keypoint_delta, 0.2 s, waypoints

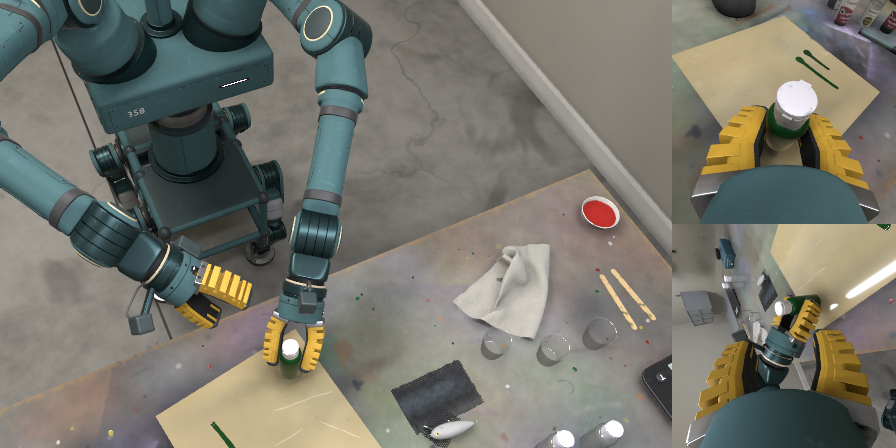R -88 892 416, 78 59 -22, -61 79 -3, 55. L 5 1006 384, -16 55 -82, -98 0 19, 31. Camera 1061, 6 84 53, 100 -8 0

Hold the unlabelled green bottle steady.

R501499500497504499502496499 L515500504495498508438498510
